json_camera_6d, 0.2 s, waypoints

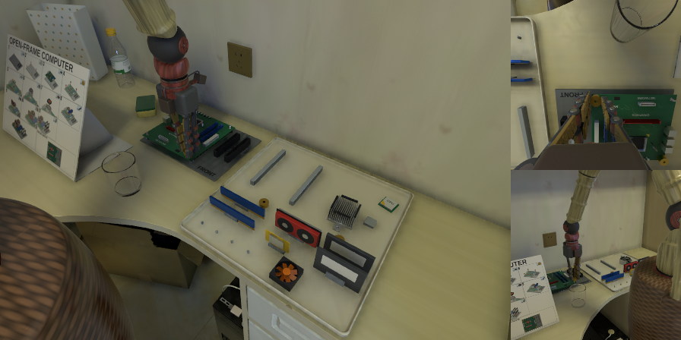R -187 -66 853, 0 74 67, -83 -37 41, 22. Base. Camera 1379, 0 -73 -68
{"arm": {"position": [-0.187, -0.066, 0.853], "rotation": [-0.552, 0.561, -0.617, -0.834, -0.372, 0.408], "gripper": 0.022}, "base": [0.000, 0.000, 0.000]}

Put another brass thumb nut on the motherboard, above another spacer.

{"arm": {"position": [-0.184, -0.067, 0.857], "rotation": [-0.552, 0.562, -0.616, -0.834, -0.372, 0.408], "gripper": 0.018}, "base": [0.000, 0.000, 0.000]}
